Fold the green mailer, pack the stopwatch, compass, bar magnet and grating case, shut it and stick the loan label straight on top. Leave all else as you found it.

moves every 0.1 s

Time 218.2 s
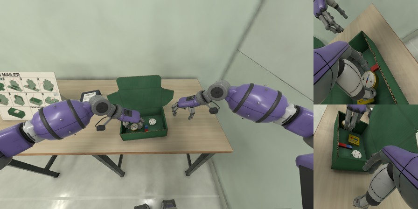C546 R535612340500600500408500539064t515507625i524586626m506586625r490540566e611558281 L472624328498599512401500485036t514484625i523433625m507432626r490457555e398564270

L500532500
L500523500501499499500
L500517500
L499514500500500499500
L499508500
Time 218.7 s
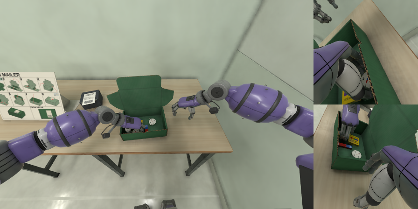C546 R535612340500600500408500539064t515507625i524586626m506586625r490540566e611558281 L472637329500599512401502484036t514484625i523433625m507432626r490457555e401570269

Lt503479496
hold
hold
Lt500489499i499505499m500505498
Lt499500500i500501500m500500501
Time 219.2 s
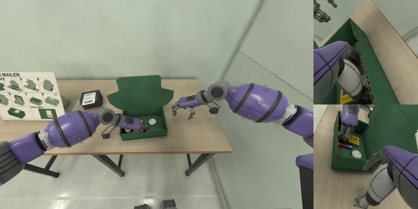C546 R535612340500600500408500539064t515507625i524586626m506586625r490540566e611558281 L472638328500599512401502484037t515484625i523432625m507432626r490457555e401570268

L500499500t499501500i500499500m500499500
Lt500501500i500498500m500498500
Lt500501500i500498500m500498500
Lt500502500i500497500m500497500
Lt500507500i500490500m500488500r500502504
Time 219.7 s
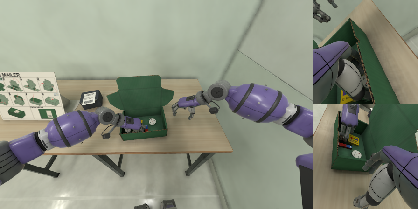C546 R535612340500600500408500539064t515507625i524586626m506586625r490540566e611558281 L472638328500599512401502484042t515487625i523430626m507429626r490457555e401570268

Lt500506500i500488500m500488499r500503506
Lt500502500r500502508
Lt500498500
Lr500500504
hold
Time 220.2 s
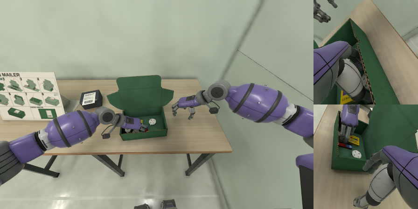C546 R535612340500600500408500539064t515507625i524586626m506586625r490540566e611558281 L472638328500599512401502484058t515490625i523418626m507417625r490459564e401570268

Lm499500500r500500502
L500499500
L500492501
L501481501500500501500e495489504
L501471502e494484506
L501464505500500501500
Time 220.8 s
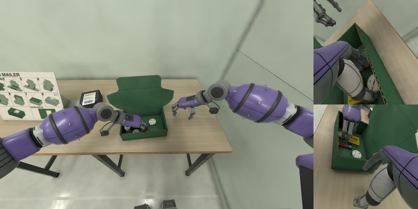C546 R535612340500600500408500539064t515507625i524586626m506586625r490540566e611558281 L472630329499599512401501484057t515489625i523418626m506417625r490459566e399566270

L502460508
L502459510
L501468509
L500485504
hold
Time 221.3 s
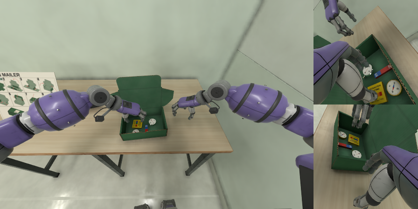C546 R535612340500600500408500539064t515507625i524586626m506586625r490540566e611558281 L472613333498599512401500484057t515489625i523418626m506417625r490459566e398560273

hold
hold
L517504501496501500500t500495500i501505500m500506500
L533510501492502499500t500489500i501511500m500511500
L533517501491503499500t500489500i500512500m500512500
L524523501493502499500t500490500i500506500m500505500
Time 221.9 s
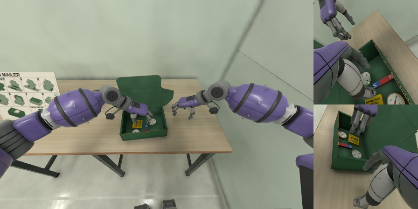C546 R535612340500600500408500539064t515507625i524586626m506586625r490540566e611558281 L482617333500600503401500487039t515481625i524427626m506427625r490459566e406563280

L513531500t500496500i500504500m500505500
L504536499t500500499i500501500m500501500
L500532500t501495498i499505499m500505499r500500499e507511498
L500525500t500498500i500501500m500501500r500501500
L500519500t500495499i500503499m500502499r500500499
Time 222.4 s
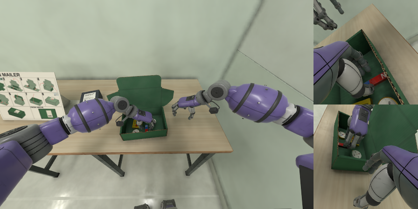C546 R535612340500600500408500539064t515507625i524586626m506586625r490540566e611558281 L486632333500600500401500487028t515475624i523432625m506432625r490459566e413570280

L500515499t501490498i500505499m500504498r500500497
L500508500t500501500i500499500m500499500r500500501
Lr500500501
Lt499507502r500500502
Lt500503501
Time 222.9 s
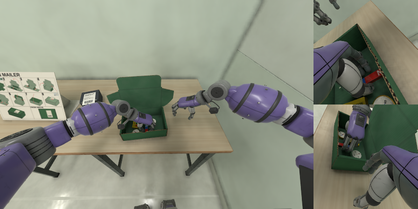C546 R535612340500600500408500539064t515507625i524586626m506586625r490540566e611558281 L486638333500600500401500487029t515475625i524432625m506432625r490460566e414572280

Lt500498500i500502500m500502500
Lt500494500i500504500m500504500
Li500504500m500504500
Lt500495500i500504500m500504500
Lt500496500i500504500m500504500
Lt500495500i500504500m500504500
